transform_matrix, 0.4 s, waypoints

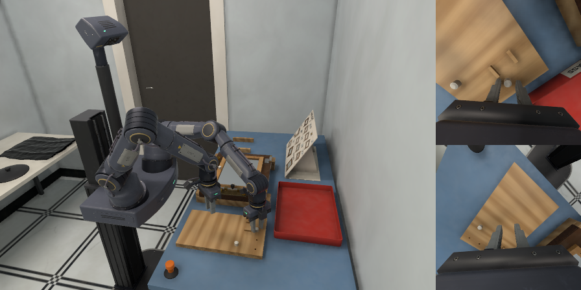R 413 -119 152, 0 0 -100, -70 72 0, 26. L 600 -77 41, 0 1 -100, 71 71 1, 31. Base. Camera 699 -1006 907, -23 86 -45, 97 23 -5
right matrix: -0.717 -0.698 0.001 0.413 -0.697 0.717 0.003 -0.119 -0.003 0.002 -1.000 0.152; gripper: 0.026
left matrix: -0.707 0.708 0.002 0.600 0.708 0.707 0.008 -0.077 0.004 0.007 -1.000 0.041; gripper: 0.031
base: 0.000 0.000 0.000

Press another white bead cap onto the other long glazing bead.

right matrix: -0.717 -0.697 0.000 0.413 -0.697 0.717 0.003 -0.119 -0.003 0.002 -1.000 0.152
left matrix: -0.700 0.714 0.003 0.599 0.714 0.700 0.001 -0.077 -0.002 0.003 -1.000 0.034
